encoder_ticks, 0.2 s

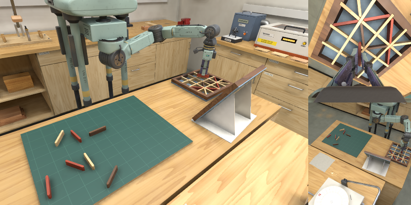R joints -105 101 81 87 -102 -100 -22, 500 477 84, 0 -1 -100, 62 -79 1, 7. Torso joints 617. Base. Camera 1146 -441 548, -65 53 -55, 61 79 4
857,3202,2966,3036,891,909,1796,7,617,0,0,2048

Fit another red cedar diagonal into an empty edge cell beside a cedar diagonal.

877,3200,2984,2925,919,910,1832,0,617,0,0,2048
